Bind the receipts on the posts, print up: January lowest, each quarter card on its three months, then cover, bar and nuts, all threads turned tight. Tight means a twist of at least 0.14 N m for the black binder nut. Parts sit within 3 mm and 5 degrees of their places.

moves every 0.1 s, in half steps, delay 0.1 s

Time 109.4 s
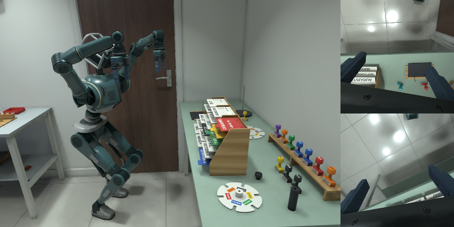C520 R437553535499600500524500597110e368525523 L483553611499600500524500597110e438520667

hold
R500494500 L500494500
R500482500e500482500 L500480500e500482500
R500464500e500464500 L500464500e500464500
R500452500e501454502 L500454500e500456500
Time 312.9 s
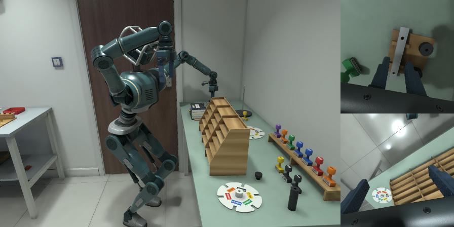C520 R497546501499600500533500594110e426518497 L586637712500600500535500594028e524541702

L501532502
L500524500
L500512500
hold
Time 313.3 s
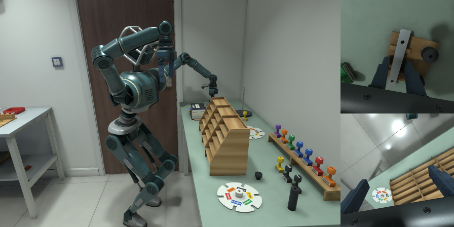C520 R497546501499600500533500594110e426518497 L586643713500600500535500594028e525544702

hold
L499500498500498500472
hold
hold
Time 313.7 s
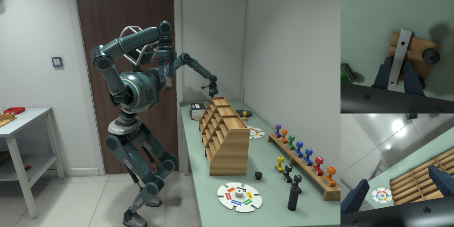C520 R497546501499600500533500594110e426518497 L586643712500600500534500594016e526544702

hold
hold
hold
L501482502
L500462500500502500500
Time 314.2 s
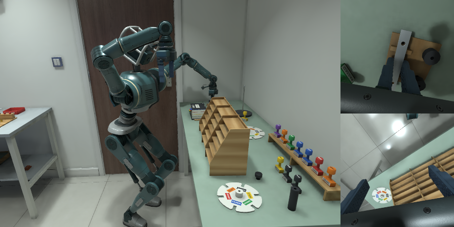C520 R497546501499600500533500594110e426518497 L586643713500600500534500594015e526544702

L500432496502508499500
L494408489503514501500
L488396477501524502500
L482400462500536500500
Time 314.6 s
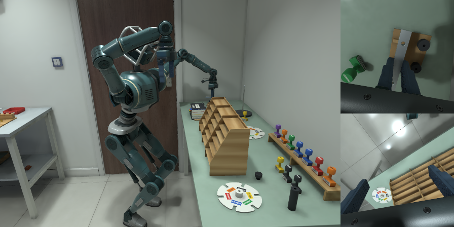C520 R497546501499600500533500594110e426518497 L585627711500600501541499591015e521536701

L474414441500544500500e454448494
L467432423501546502500e454460502
L462454409501546502500e457474509
L460472401500548500500e465488516
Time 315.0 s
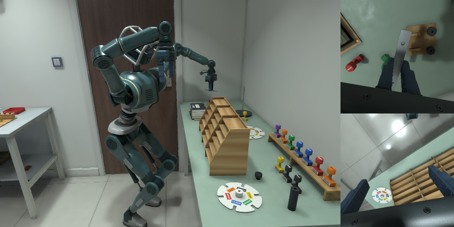C520 R497546501499600500533500594110e426518497 L579610697500600501568499573015e511525701

L457486396498548501500e477494512
L457496396498548501500e488504511
L457500396500546500500e496502502
L457500396500546500500e506504499
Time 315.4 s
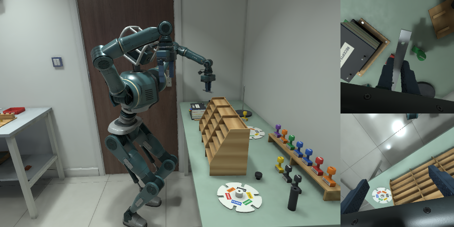C520 R497547501499600500533500594110e426518497 L569607675500600500590500545015e505523703

L457502396498548501500e516504496
L458510402498546501500e522502486
L468532422498538501500e529508483
L479552446500530500500e539524493
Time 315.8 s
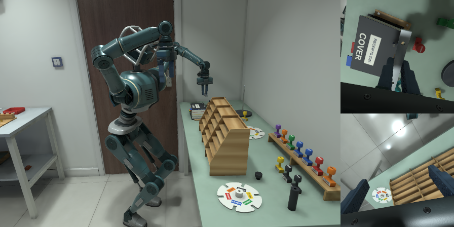C520 R497546501499600500533500594110e426518496 L560609654500600501599500512015e508523701

L490554472498518501500e534528500
L495542491e522518500
L500524500e511508499
L500508500500500500500e504502498
